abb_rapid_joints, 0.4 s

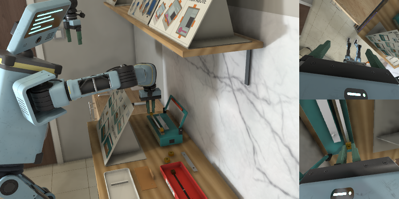R joints 121 28 -115 67 -74 73 -28, 618 -240 95, 0 1 -100, -89 46 0, 16. L joints 148 34 -85 87 -61 115 -120, 451 192 455, 0 0 -100, 0 -100 0, 110. Torso joints 438. Base. Camera -401 -1426 799, 60 70 -38, 74 -67 -5
T_ROB_R: MoveAbsJ [121.0,28.4,-115.3,66.9,-74.3,73.3,-27.9], vmax, fine, tool0;
T_ROB_R: g_MoveTo 15.5;
T_ROB_L: MoveAbsJ [147.8,34.5,-85.2,86.6,-60.6,114.7,-120.0], vmax, fine, tool0;
T_ROB_L: g_MoveTo 110.0;
Set_torso [438.4];
Set_base [0.0,0.0,0.0];

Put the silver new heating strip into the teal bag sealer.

T_ROB_R: MoveAbsJ [119.8,27.7,-115.2,64.8,-74.3,73.0,-29.1], vmax, fine, tool0;
T_ROB_R: g_MoveTo 0.5;
T_ROB_L: MoveAbsJ [147.7,34.3,-85.2,86.3,-60.7,114.7,-120.2], vmax, fine, tool0;
Set_base [-0.1,0.0,0.0];
